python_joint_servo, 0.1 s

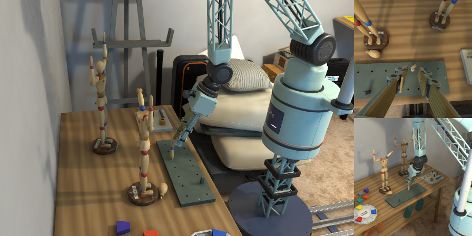R joints -10 46 142 15 -32 7, 631 63 132, 39 -6 -92, -18 -98 -1, 34. Torso joints 229. Camera 1000 1130 889, -27 -82 -50, -96 28 7
arm.servo_j([-0.179, 0.807, 2.482, 0.257, -0.551, 0.116])
arm.gripper.move(0.034)
torso.move(0.229)

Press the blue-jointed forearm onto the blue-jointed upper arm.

arm.servo_j([-0.181, 0.837, 2.468, 0.270, -0.545, 0.106])
